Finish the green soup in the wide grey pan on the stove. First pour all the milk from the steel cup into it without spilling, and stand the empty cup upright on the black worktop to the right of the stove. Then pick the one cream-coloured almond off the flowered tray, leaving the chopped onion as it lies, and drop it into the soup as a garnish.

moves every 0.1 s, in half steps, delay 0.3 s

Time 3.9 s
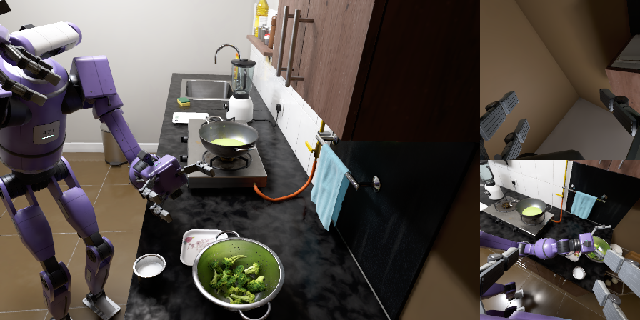C528 R396553430567563539544508410128e311580378 L476605396550477416576464554128e428660520

L488538480530530500500e610312545
L490538488532528502500e582308527
L490538494532526504500e556320511
L490538502534524506500e534334500
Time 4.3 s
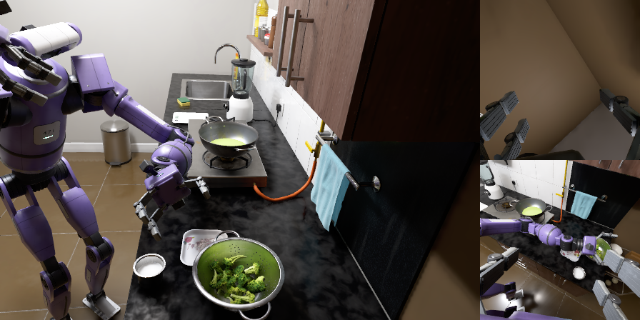C528 R396553430567563539544508410128e311580378 L472614390529494405585456529128e456628532

L488536508534522506500e516348492
L486536512534520506500e504362484
L482540516536520506500e496380480
L482542522538518506500
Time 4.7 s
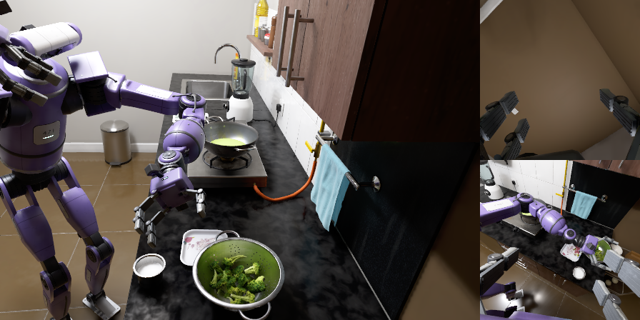C528 R396553430567563539544508410128e311580378 L469623391512517402590456503128e464595533

L480540526538516506500
L478538528538514506500
L476542532538514506500
L476542534538514506500e478440470
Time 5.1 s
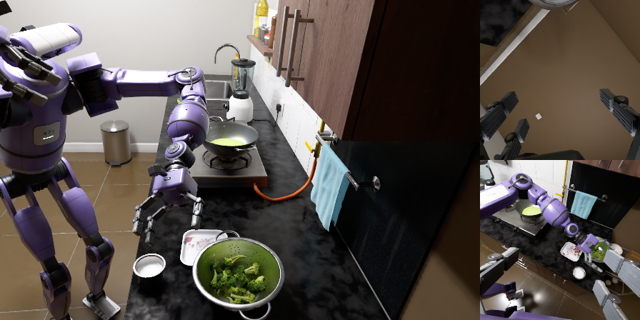C528 R396553430567563539544508410128e311580378 L465632396498543410591462480128e462573529

L476544536538512506500e482458472
L476542538538512504500e484468474
L476544540540510504500e486478474
L476542540540510504500e488486476
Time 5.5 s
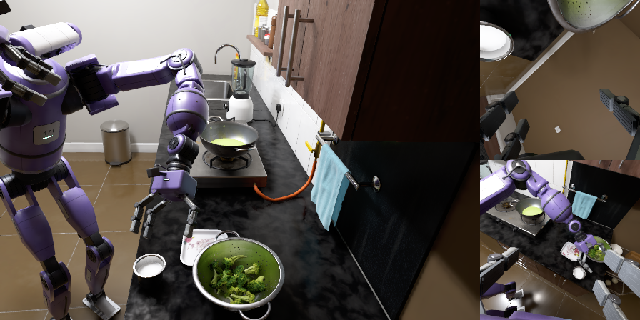C528 R396553430567563539544508410128e311580378 L459641404488565425589474463128e458560523

L476540540538510504500e492496478
L476542542538508504500e496508476
L480540538536508502500e498514480
L484532530528506502500e500518480
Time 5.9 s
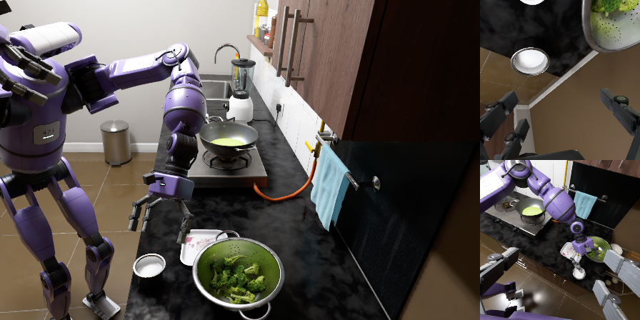C528 R396553430567563539544508410128e311580378 L455649412482582445587487452128e456557518

L488520518518504502500
L494512510510502500500
hold
hold
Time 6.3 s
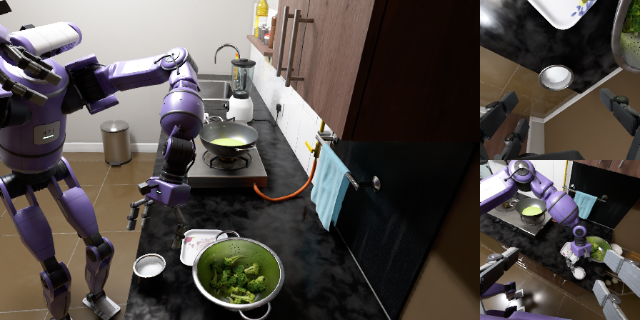C528 R396553430567563539544508410128e311580378 L452656418478591464585499447128e455560514

L498512494
L496526488
L492550480
L490564472500500500486
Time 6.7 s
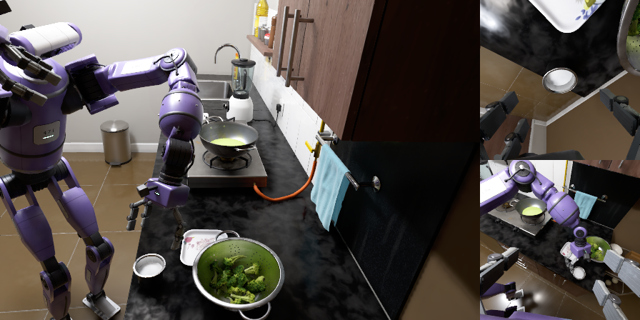C528 R396553430567563539544508410128e311580378 L451658418478591466584500446128e455560513

L488568472
L488556476498500500480
L490542484
L494528488e494516482
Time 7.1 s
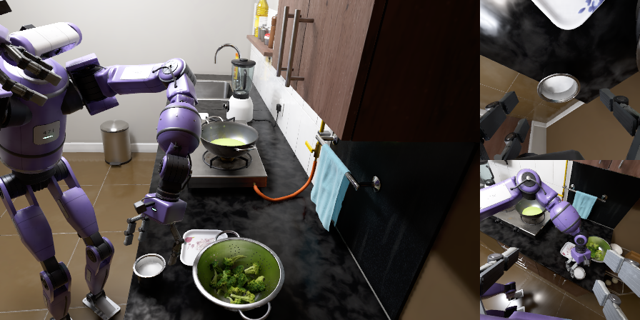C528 R396553430567563539544508410128e311580378 L449671412478592466584500446128e455570506

L496514494500500500500
hold
hold
L500500500500500500461
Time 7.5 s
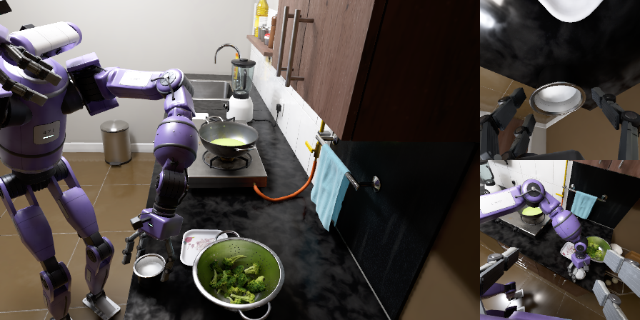C528 R396553430567563539544508410128e311580378 L448676410478591466584500446108e453574502

hold
L500500500
hold
hold
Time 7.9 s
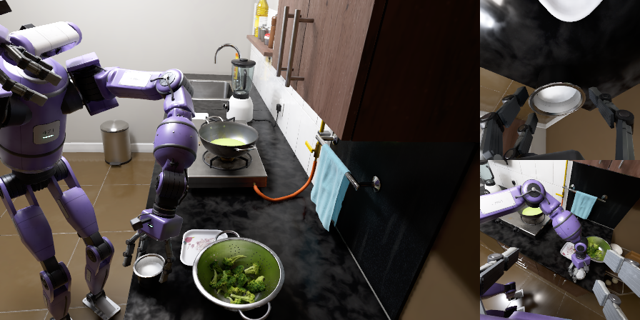C528 R396553430567563539544508410128e311580378 L448676410478591466584500446085e453574502

hold
L500498500
L500490500
L500478500
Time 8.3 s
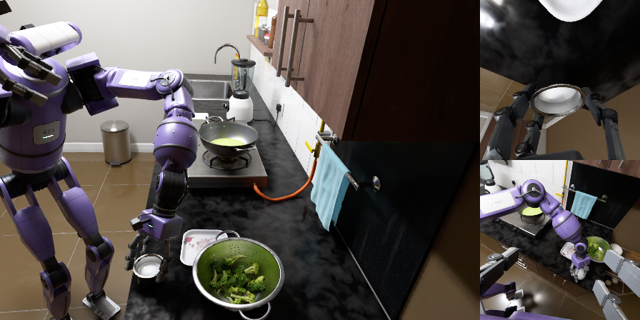C528 R396553430567563539544508410128e311580378 L448676410478591466584500446078e454574502

L500456502
L502440506
L504434510
L504438514e498458524
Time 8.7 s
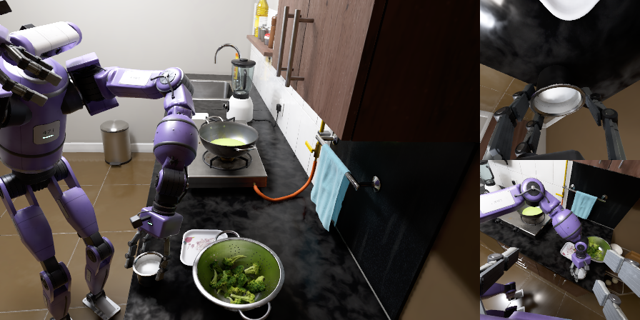C528 R396553430567563539544508410128e311580378 L448670411478591466584500446078e454571503

L506454514
L504472510
hold
L500496500
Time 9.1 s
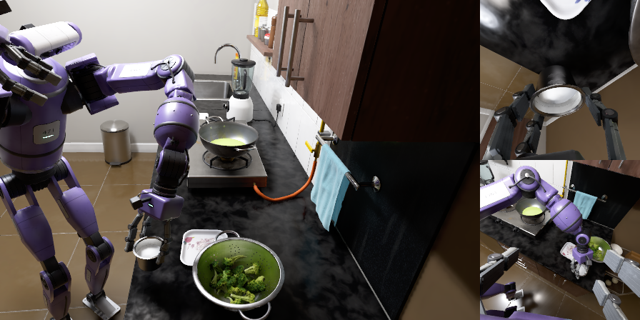C528 R396553430567563539544508410128e311580378 L449659413478591466584500446078e454562508

hold
hold
L502488508
L506476520
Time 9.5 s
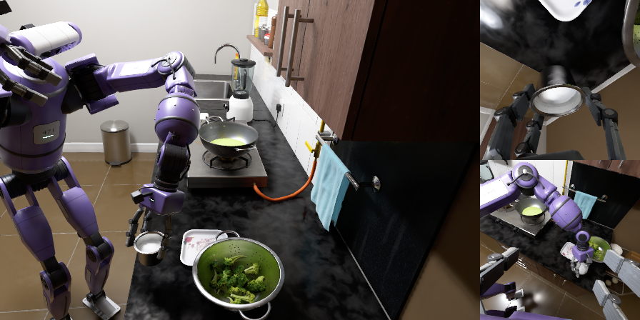C528 R396553430567563539544508410128e311580378 L449658414478591466584500446078e454562509

L512456538
L519440554500498500500
L523430566e503452574
L523428574500498502500e499452580
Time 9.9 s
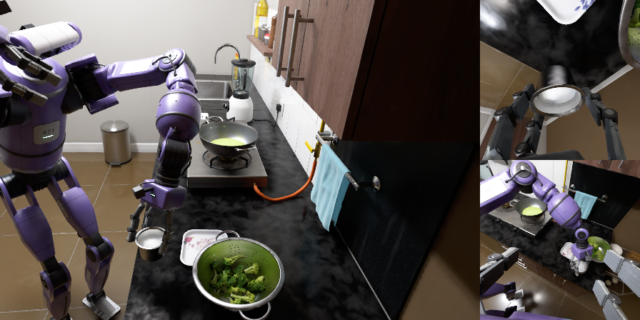C528 R396553430567563539544508410128e311580378 L451651419478591465584500446078e455558514

L525430580502496502500e499460586
L527432582502494500500e499472592
L527438584502494500500e501490600
L529446588502494500500
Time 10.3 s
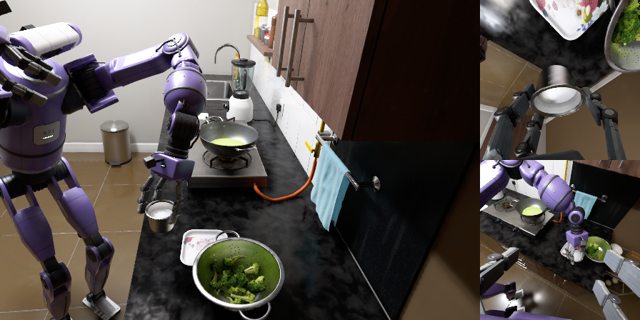C528 R396553430567563539544508410128e311580378 L455637433479591465586500448078e455548532

L531448590500492500500
L531454594502492502500
L531458596502492502500
L533464598502490500500
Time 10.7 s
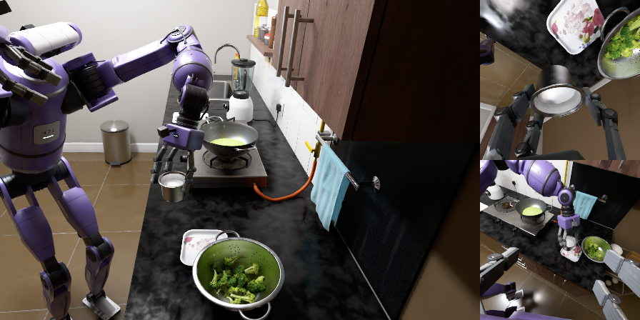C528 R396553430567563539544508411128e311580378 L462623455482591463589499454078e454546554

L533472600500490500500
L533476602500490500500
L535482602502490500500
L535486602502490502500
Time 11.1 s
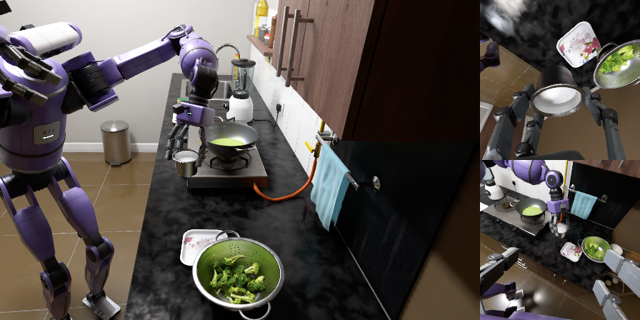C528 R396553430567563539544508411128e311580378 L468617473484591462591499460078e450550575

L535490602502490502500
L535494604502490500500
L535498604502490500500
L535500604500490500500
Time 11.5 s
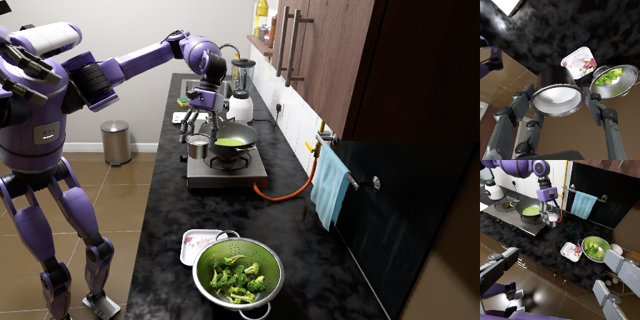C528 R396553430567563539544508411128e311580378 L477613498487591461595500467078e443558593

L535500604502490500500
L535500604502490500500
L535500604502492500500
L535500604502492500500
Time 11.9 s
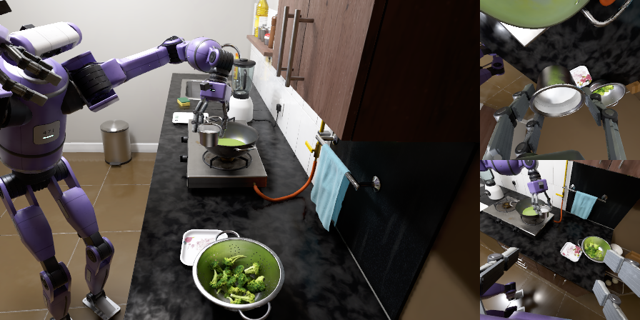C528 R396553430567563539544508410128e311580378 L483613518489591460596500474078e435566606

L535500604502492500500
L535500604500494500500e474522524
L535500600500494500500e484520516
L533500594502494500500
